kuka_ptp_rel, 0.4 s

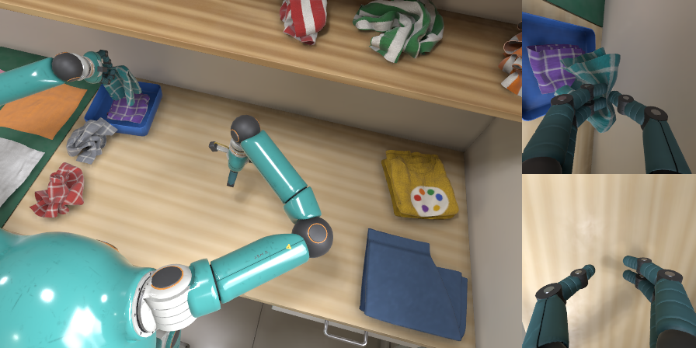R joints 88 78 -43 109 98 -95 50, 494 -245 917, 3 15 -99, 100 5 4, 39, tips 0 -29 146, 12 28 147, -12 28 147. L joints 109 67 -66 94 -125 72 62, 722 234 1005, 74 8 -66, 66 6 75, 0, tips 0 8 143, 12 -9 145, -12 -9 145. Torso joints 381. Base. Camera -61 -412 1842, 53 8 -84, 24 -97 6

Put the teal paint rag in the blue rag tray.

R: PTP_REL {A1 0.17, A2 0.07, A3 0.10, A4 0.02, A5 0.11, A6 -0.12, A7 0.04}
R: GRIP(39.2)
L: PTP_REL {A1 -0.28, A2 -5.39, A3 0.01, A4 -11.99, A5 -0.27, A6 -4.49, A7 -5.95}
SET_torso({t1 -1.0})
